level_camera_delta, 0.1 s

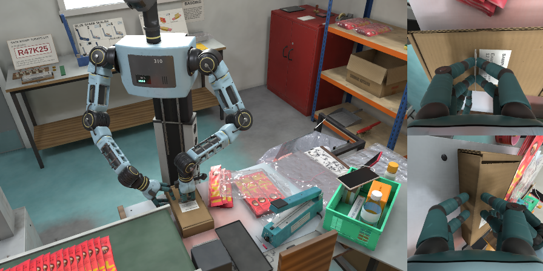R -202 1061 1088, 67 73 12, 66 -66 36, 19, tips 18 -18 131, 19 17 130, -19 17 131, -19 -18 131. L -121 1047 1072, -5 99 13, 32 14 -94, 0, tips 18 6 130, 19 -6 130, -19 -6 130, -19 6 130. Base. Camera 1114, -3 56 83, 100 5 0

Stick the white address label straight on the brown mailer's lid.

R499502500500500500485t500500500i500492498m500500500r500500500 L501503496523500508500t500493497i500510495m500509496r500490495
